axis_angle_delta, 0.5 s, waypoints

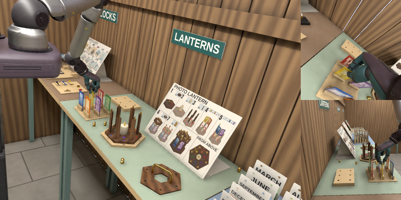R 403 343 111, 6 1 -100, 99 13 6, 0, tips 14 40 124, 21 52 125, 3 52 125, -10 40 61, -19 35 59. Base. Camera -32 -948 646, 51 78 -37, 86 -49 16

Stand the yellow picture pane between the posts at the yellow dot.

position: 0.0 0.0 9.1; rotation: 0.07 -0.07 -0.99 0.6; thumb: 0.4 2.7 -1.3; index: 0.0 -1.5 -0.7; middle: 0.2 -1.2 -0.6; ring: 0.0 0.0 0.0; little: 0.1 0.1 0.0
base: 0.0 0.0 0.0
